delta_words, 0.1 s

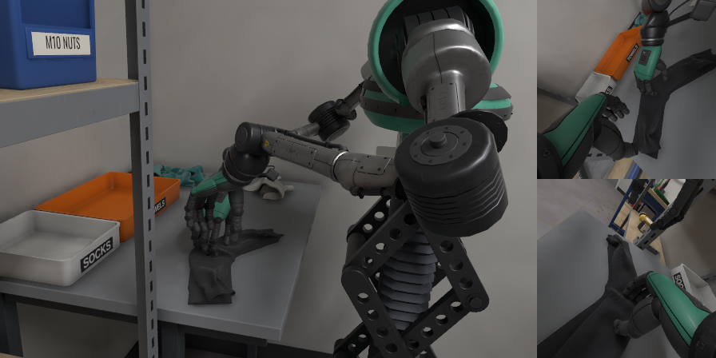R -91 453 926, -1 100 0, -41 0 -91, 48, tips 15 13 125, 21 77 125, 4 77 125, -12 76 121, -28 81 110. L -74 340 766, 0 100 -1, 74 -1 -67, 56, tips 15 -11 125, 21 -82 125, 4 -82 126, -13 -83 122, -28 -85 109. Base. Camera 470, 2 29 96, 100 -5 0

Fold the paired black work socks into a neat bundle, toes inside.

R right 1 down 4 away 2 tipaway 0 close 9t500505500i500495500m500495500r500495500l500497500 L right 0t500501500i500500500m499501500r500501500l500500500 B500500500
